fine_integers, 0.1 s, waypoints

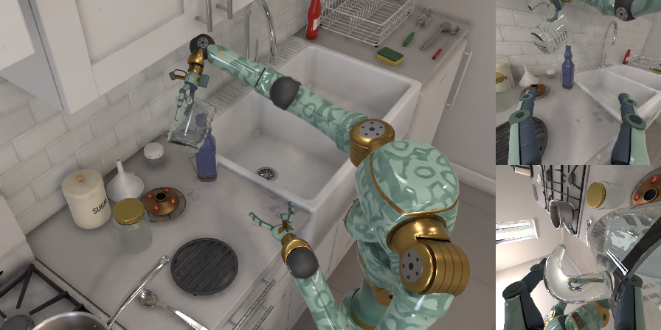R 444 -403 350, 37 72 -59, -26 -53 -81, 50, tips 0 -36 95, 0 25 97. L 261 -143 224, 21 -98 -7, -98 -21 0, 83, tips 0 50 96, 0 -49 97. Camera 439 616 1128, -11 -71 -70, -99 15 1
44417,-40313,35009,-21554,5136,-2743,5008,0,-3563,9535,0,2535,9703,26059,-14347,22423,14179,-11459,13222,8320,0,4965,9636,0,-4935,9670

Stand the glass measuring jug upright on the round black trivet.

44395,-40502,35409,-21453,5084,-2807,3519,0,1298,7250,0,-1925,6311,26085,-14337,22336,14180,-11459,13224,8320,0,4966,9636,0,-4936,9670
